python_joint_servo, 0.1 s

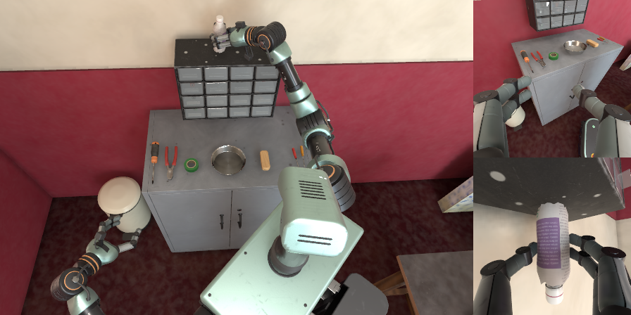R joints 47 49 89 -131 72 90, 690 -507 477, 90 0 -43, 0 100 0, 40, tips 0 -27 145, 12 30 146, -12 28 146. L joints 9 23 107 -99 80 -150, 508 138 199, 27 -86 -44, -96 -28 -5, 62, tips 0 40 146, 12 -38 146, -12 -39 146. Torso joints 835. Camera 35 195 1167, 33 -43 -84, -76 -65 3
right.servo_j([0.819, 0.858, 1.559, -2.285, 1.249, 1.563])
right.gripper.move(0.040)
right.move_thumb(0.000, -0.027, 0.145)
right.move_index(0.012, 0.030, 0.146)
right.move_middle(-0.012, 0.028, 0.146)
left.servo_j([0.152, 0.406, 1.865, -1.720, 1.404, -2.623])
left.gripper.move(0.062)
left.move_thumb(0.000, 0.040, 0.146)
left.move_index(0.012, -0.038, 0.146)
left.move_middle(-0.012, -0.039, 0.146)
torso.move(0.835)

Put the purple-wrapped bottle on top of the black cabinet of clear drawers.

right.servo_j([0.801, 0.865, 1.564, -2.279, 1.234, 1.568])
right.gripper.move(0.025)
right.move_thumb(0.000, 0.002, 0.132)
right.move_index(0.012, 0.004, 0.138)
right.move_middle(-0.012, 0.003, 0.138)
left.move_middle(-0.012, -0.038, 0.146)
